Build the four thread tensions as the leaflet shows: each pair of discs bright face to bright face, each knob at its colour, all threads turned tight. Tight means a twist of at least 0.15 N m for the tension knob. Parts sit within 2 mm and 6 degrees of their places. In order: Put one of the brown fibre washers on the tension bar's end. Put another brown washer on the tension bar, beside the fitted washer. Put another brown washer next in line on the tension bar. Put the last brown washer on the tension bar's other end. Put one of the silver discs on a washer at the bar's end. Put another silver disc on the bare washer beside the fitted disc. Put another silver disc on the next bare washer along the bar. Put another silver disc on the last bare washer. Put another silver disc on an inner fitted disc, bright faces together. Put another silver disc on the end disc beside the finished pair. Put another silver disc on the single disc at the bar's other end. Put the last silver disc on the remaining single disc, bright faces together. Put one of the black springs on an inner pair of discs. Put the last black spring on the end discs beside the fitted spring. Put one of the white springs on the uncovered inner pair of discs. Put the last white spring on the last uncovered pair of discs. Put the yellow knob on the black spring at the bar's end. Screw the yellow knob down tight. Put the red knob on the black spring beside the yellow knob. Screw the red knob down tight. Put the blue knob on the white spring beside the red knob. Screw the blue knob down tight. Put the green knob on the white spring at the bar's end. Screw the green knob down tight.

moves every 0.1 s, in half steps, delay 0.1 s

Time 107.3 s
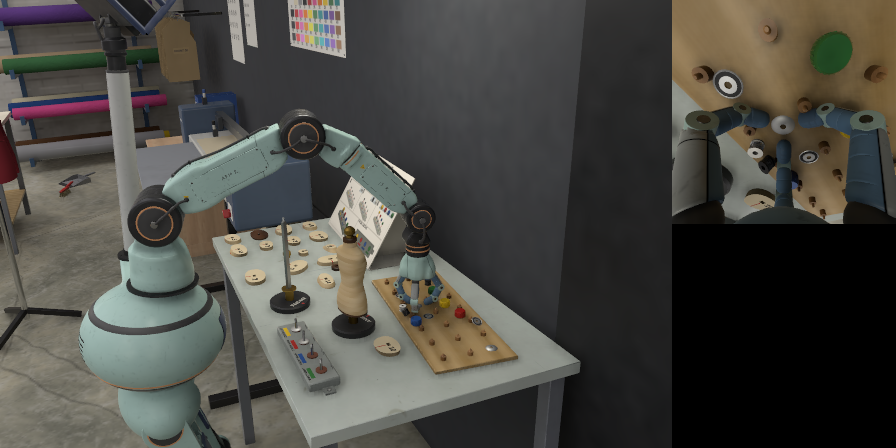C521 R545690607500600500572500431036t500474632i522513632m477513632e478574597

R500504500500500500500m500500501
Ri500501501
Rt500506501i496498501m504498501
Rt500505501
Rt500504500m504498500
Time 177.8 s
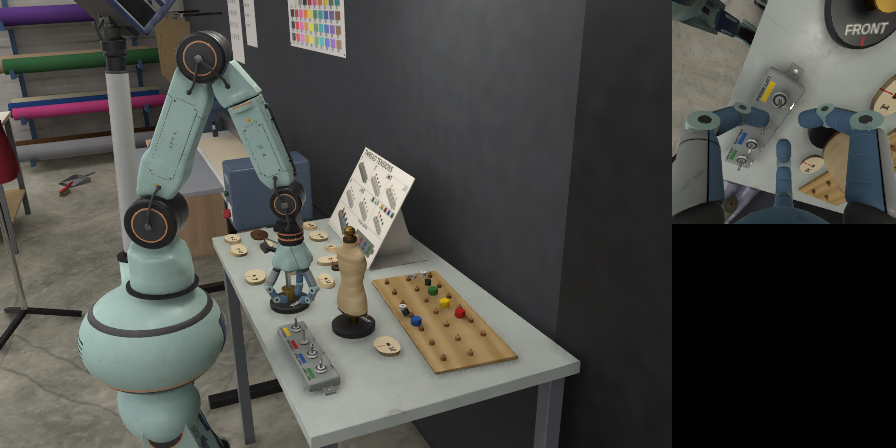C521 R470662580500600500593500537035t500474633i522513632m478512633e422524583

R507392541501486503500
R509404544499484502500
R511424545500480500500
R513440546502478501500
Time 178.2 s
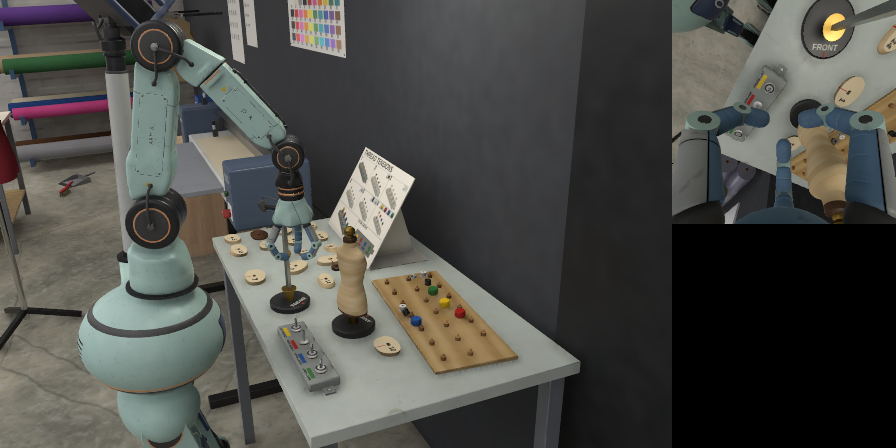C521 R471638590501600499587500549035t500474633i522513632m478512633e405520583

R519456548501474503500
R526472547501472503500
R533488551502470501500
R541502553502466501500
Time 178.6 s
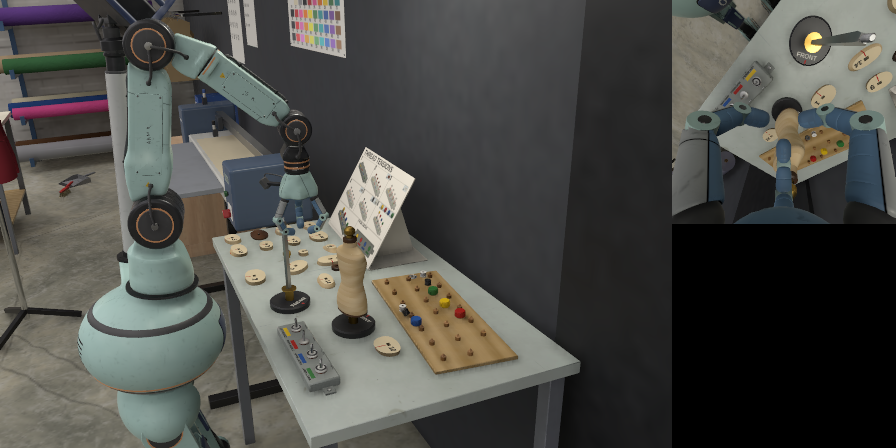C521 R475631600500600499577501564035t500474633i522513632m478512633e407521584

R554518556502460501500
R568532562503452499500
R583544565501446498500
R592552566501444498500
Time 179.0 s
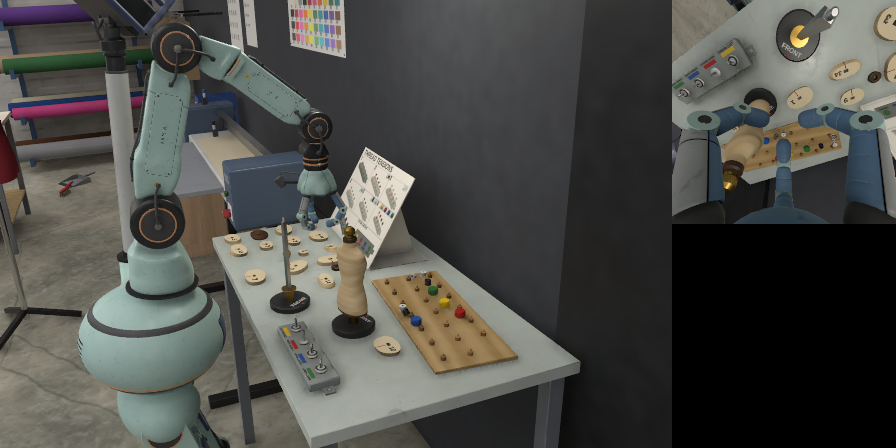C521 R490637614499600499548501588035t500474633i522513632m478512633e424525591

R596560566501440498500
R598562562501436498500
R597562560503436499500
R598564558503442499500
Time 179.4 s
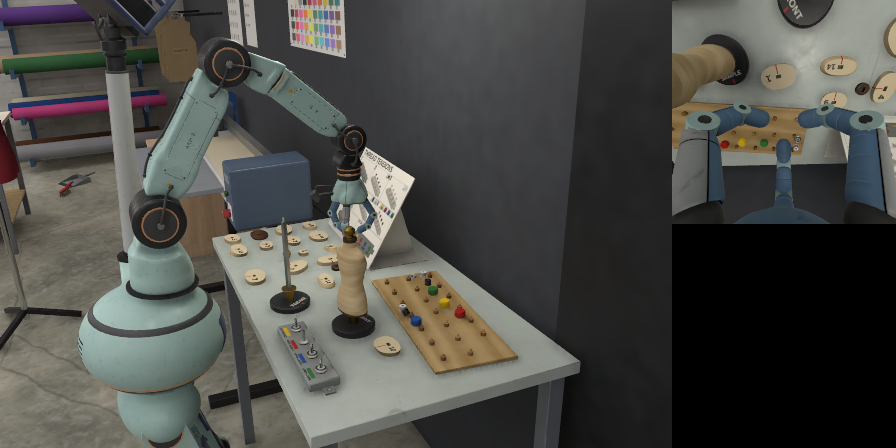C521 R511650628499600499503501600035t500474633i522513632m478512633e446538602

R597570557501452498500
R593572555502464497500
R590572553502474497500
R582568546502482497500
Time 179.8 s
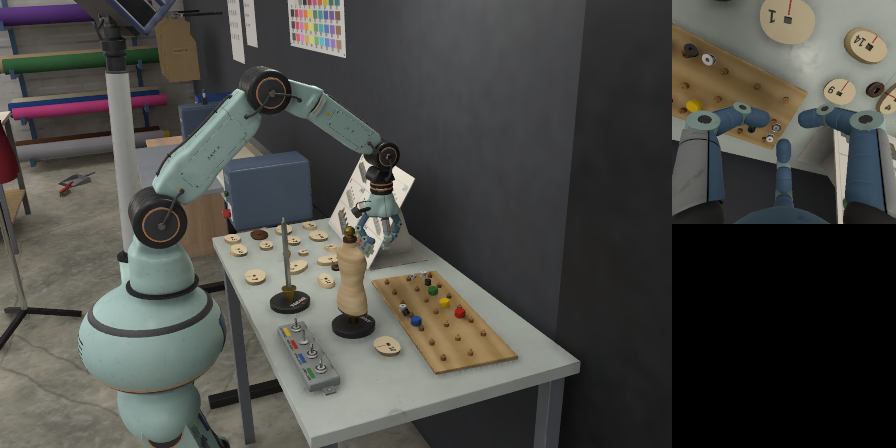C521 R529663639499600499476500597035t500474633i522513632m478512633e464558611

R570562539501488498500
R557552532501492498500
R545544523
R532538516
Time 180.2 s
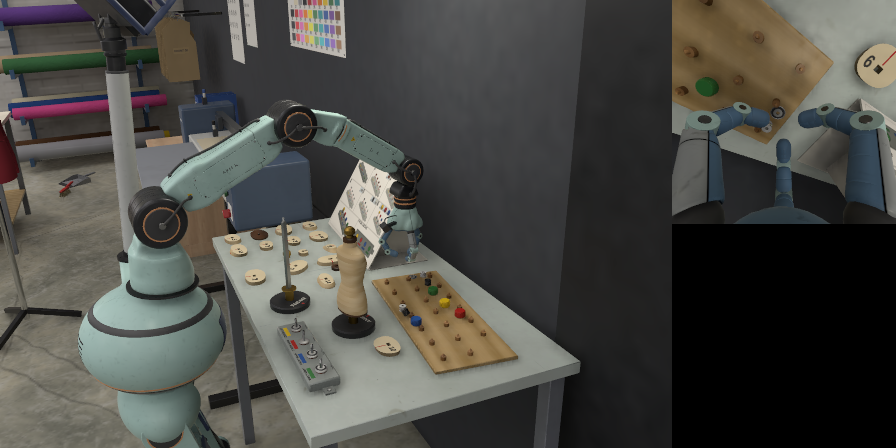C521 R543675648498600499467500595035t500474633i522513632m478512633e473577616

R518528508
R507518504
R502510501
R500508500501498498500
